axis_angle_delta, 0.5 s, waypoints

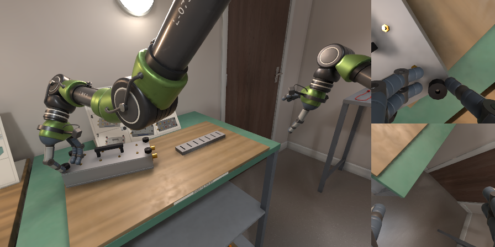R 394 -220 146, 67 -7 -74, 63 -48 62, 126, tips 0 -75 146, 12 74 147, -12 74 147. L 521 590 88, 0 0 -100, -74 67 0, 28, tips 0 24 146, 12 -21 146, -12 -21 146. Base. Camera -70 411 404, 86 -34 -38, -39 -92 -6

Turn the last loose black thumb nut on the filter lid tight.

right position: 0.0 0.0 0.0; rotation: 0.94 -0.35 0.05 0.1; index: 0.0 0.0 0.0; middle: 0.0 0.0 0.0
left position: -1.2 1.9 -0.1; rotation: 0.46 0.11 0.88 0.3; gripper: 2.7; thumb: 0.0 -0.2 0.0; index: 0.0 0.0 0.0; middle: 0.0 0.0 0.0
base: 0.0 0.0 0.0
